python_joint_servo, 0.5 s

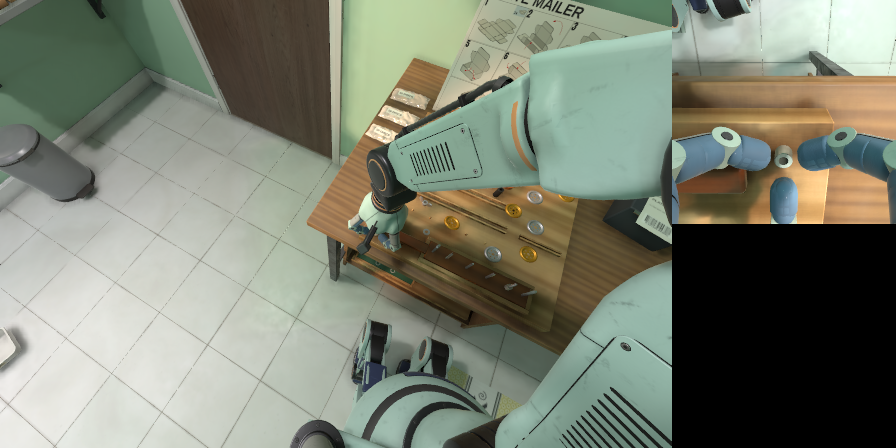R joints -34 14 126 -12 32 -4, 293 209 36, 0 -1 -100, 67 74 0, 21, tips 0 -18 133, 16 9 133, -16 9 133. Torso joints 169. Base. Camera 37 228 615, 39 12 -91, 29 -96 0
arm.servo_j([-0.589, 0.241, 2.198, -0.213, 0.555, -0.078])
arm.gripper.move(0.021)
arm.move_thumb(0.000, -0.018, 0.133)
arm.move_index(0.016, 0.009, 0.133)
arm.move_middle(-0.016, 0.009, 0.133)
torso.move(0.169)
base.move(0.000, 0.000, 0.000)

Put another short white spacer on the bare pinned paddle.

arm.servo_j([-0.582, 0.261, 2.203, -0.209, 0.529, -0.091])
arm.gripper.move(0.000)
arm.move_thumb(0.000, -0.008, 0.133)
arm.move_index(0.006, 0.004, 0.133)
arm.move_middle(-0.009, 0.005, 0.133)
base.move(0.000, 0.000, 0.001)
